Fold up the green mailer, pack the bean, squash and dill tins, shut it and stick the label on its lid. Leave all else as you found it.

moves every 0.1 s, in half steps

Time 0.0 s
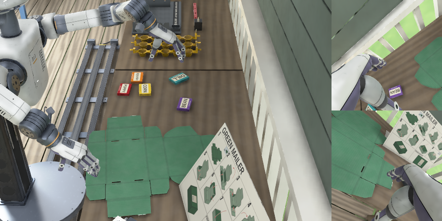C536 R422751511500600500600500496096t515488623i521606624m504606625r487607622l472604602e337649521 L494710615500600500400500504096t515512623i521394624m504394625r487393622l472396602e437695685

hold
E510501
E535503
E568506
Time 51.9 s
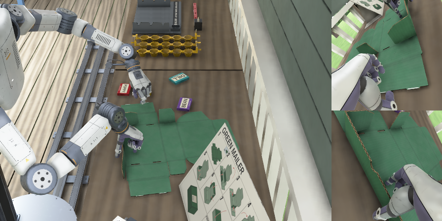C536 R457779563483598487577521560046t515501626i514581629m506544569r490541561l478540555e396744492 L464781645506599489454512588027t516483606i516423608m506457574r490459566l479461559e382710702

hold
L504504500
L506506498e504494500
L506518498
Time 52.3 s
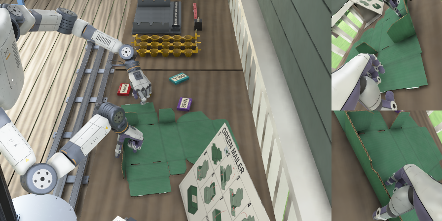C536 R456779563483598487577521560047t515501626i514582629m506544569r490541561l478540555e396744492 L464781645506599489454512588027t516483606i516423608m506457574r490459566l479461559e383710702

L506528496
L504532496
L504526498
L506514496
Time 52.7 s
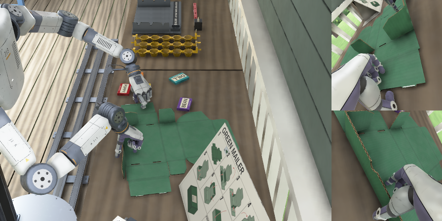C536 R457779563483598487577521560047t515501626i514582629m506544569r490541561l478540555e396744492 L464786645506599489454512588027t516483606i516423608m506457574r490459566l479461559e383712700

L507506488
L507506484t500501500
L505506484498500502500
L504498490484500499500
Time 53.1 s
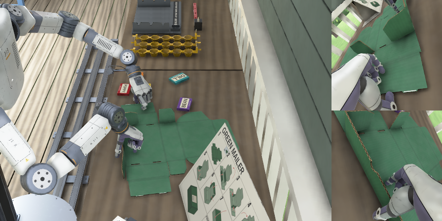C536 R456779563483598487577521560047t515501626i514582629m506544569r490541561l478540555e396744492 L465786642506599488454513588029t515484607i516423608m506457574r490459566l479461559e384712700

L504492494472500497500t501500500
L502496504482500497500
L502504508502500500500
L504510504516500503500t502499500
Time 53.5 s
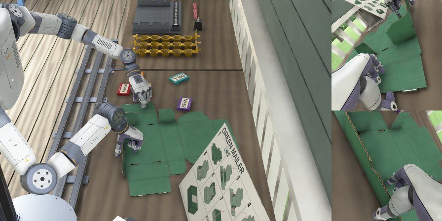C536 R456779563483598487577521560047t515501626i514582629m506544569r490541561l478540555e396744492 L464785643507598482454520587028t516484607i516423608m506457574r490459566l479461559e382715700

L506514496518500503500t500499500
L506510490508500502500
L505506488494500502500
L504502490480500499500
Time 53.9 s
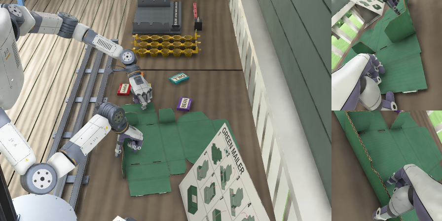C536 R456779563483598487577521560047t515501626i514582629m506544569r490541561l478540555e396744492 L465786642506599486454516587029t516484607i516423608m506457574r490459566l479461559e383714699

L504498494470502497500e486524493
L502492496464508494500
L502488496464514492500
L500480496464520490500t501498499
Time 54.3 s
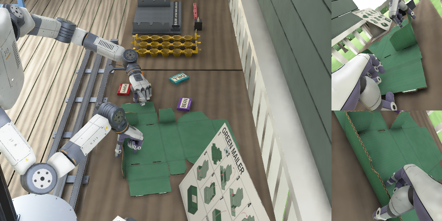C536 R456779563483598487577522560046t515501626i514581629m506544569r490541561l478540555e396744492 L464783642509593464459536584029t515484607i516423608m506457574r490459566l479461559e381719698

L498474494467526486500
L498470492471528485500
L498472490475526487500t502498499
L500482492484516491500
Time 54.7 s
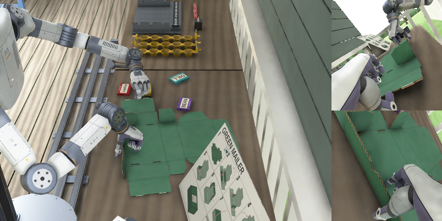C536 R456779563483598487577521560046t515501626i514581629m506544569r490541561l478540555e395744492 L463776641509582444481557580028t516483607i516423608m506457574r490459566l479461559e383723694

hold
L502502492
hold
hold
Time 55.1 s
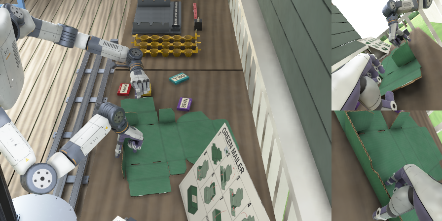C536 R457779563483598487577522560046t515501626i514581629m506544569r490541561l478540555e395744492 L463775641509582443482558580027t516482606i516423608m506457574r490459566l479461559e383723693

L503466482494508498500t502500500
L503430468492514494500e505480512
L506426458494510494500e505476514
L508440454
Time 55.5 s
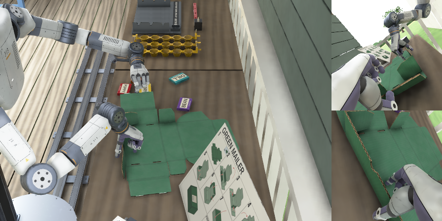C536 R457779563483598487577521560047t515501626i514582629m506544569r490541561l478540555e395744492 L463763635508580440490561579027t517483606i516423608m506457574r490459566l479461559e384720695

L508448446504500502500t501500500
L509454436510500502500t501501500
L511460426514500503500t500501500
L513468423516500503500
